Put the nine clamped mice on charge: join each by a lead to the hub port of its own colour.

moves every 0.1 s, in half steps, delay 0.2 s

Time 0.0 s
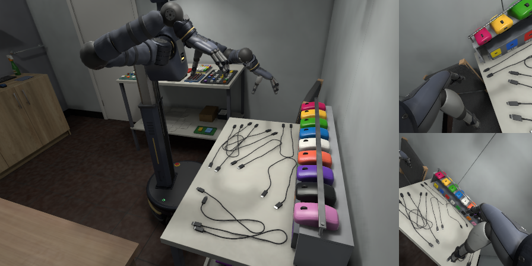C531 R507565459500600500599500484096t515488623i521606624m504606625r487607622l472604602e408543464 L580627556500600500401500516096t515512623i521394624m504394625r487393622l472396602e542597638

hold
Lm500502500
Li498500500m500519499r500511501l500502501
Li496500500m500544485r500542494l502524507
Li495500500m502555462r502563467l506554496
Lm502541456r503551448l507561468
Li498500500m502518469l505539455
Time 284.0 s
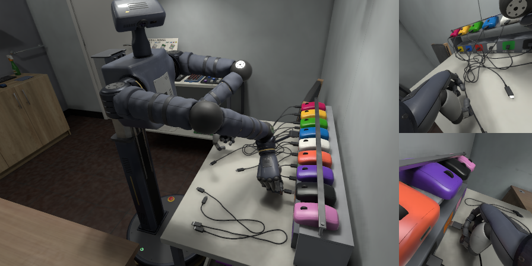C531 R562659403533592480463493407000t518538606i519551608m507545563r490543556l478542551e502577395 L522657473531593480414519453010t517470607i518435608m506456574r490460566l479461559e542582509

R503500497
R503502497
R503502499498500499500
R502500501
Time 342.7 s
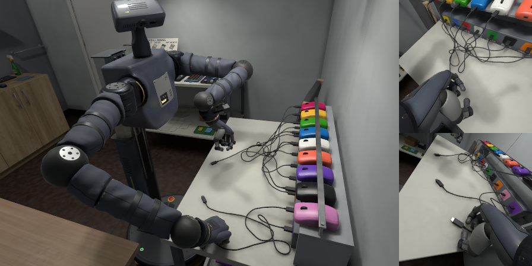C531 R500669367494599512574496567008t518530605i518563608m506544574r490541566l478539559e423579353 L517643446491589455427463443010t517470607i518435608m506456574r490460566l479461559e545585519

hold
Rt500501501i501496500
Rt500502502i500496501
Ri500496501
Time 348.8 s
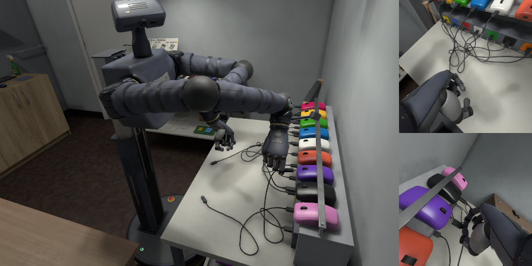C531 R558634401502600495463496407000t518538607i521551609m507545563r490544555l478542550e500559395 L517643446491589455427463443010t517470607i518435608m506456574r490460566l479461559e545585519

R503502499
R503502499
hold
R503498499
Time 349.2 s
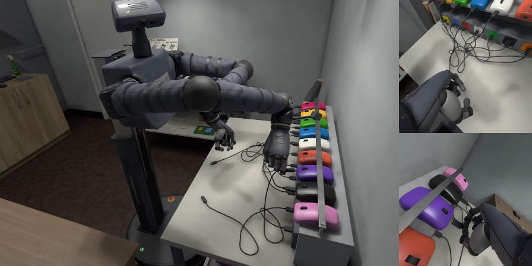C531 R559634401502600495463496407000t518538607i521551609m507545563r490544555l478542550e500559395 L517643446491589455427463443010t517470607i518435608m506456574r490460566l479461559e545585519

R504498499
R507498498t501510494i500490493
R508500496t502512493i501489492
R508500496t502513492i501487491
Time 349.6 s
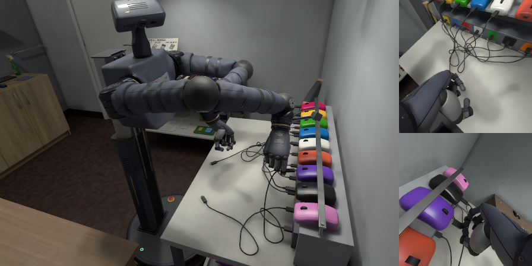C531 R560634401502600495463496407000t517538607i521551609m507545563r490544555l478542550e501560396 L517643446491589455427463443010t517470607i518435608m506456574r490460566l479461559e545585519

Rt503515491i502486490
R507498498t504517490i504484488
Rt505518488i504483486
hold
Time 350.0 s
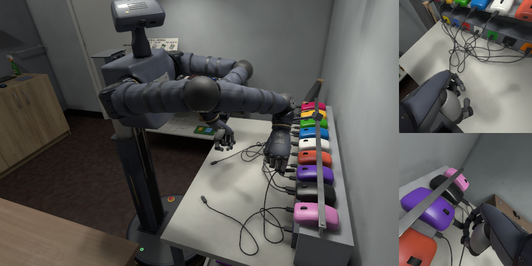C531 R560634401501600495463496407000t516538606i519551609m507545563r490544555l478542550e501560396 L517643446491589455427463443010t517470607i518435608m506456574r490460566l479461559e545585519

hold
hold
hold
hold
hold
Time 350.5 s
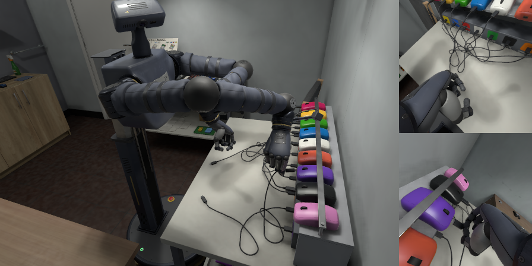C531 R560634401501600495463496407000t516538607i519551609m507545563r490544555l478542550e501560396 L517643446491589455427463443010t517470607i518435608m506456574r490460566l479461559e545585519

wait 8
R503498499
R497498501
R495500503
R493500502t504517490i504484488
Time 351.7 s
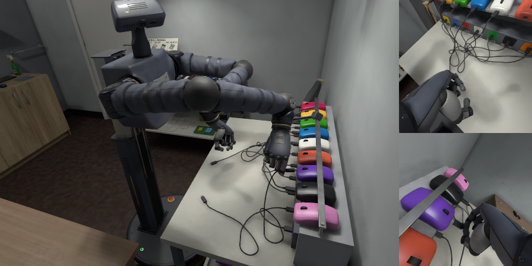C531 R560634401502600495463496407000t516538607i519551608m507545563r490544555l478542550e501560396 L517643446491589455427463443010t517470607i518435608m506456574r490460566l479461559e545585519

R493500502t503512493i502488492m500501499
R494502500t503509495i502491494
R496504499
R499504497
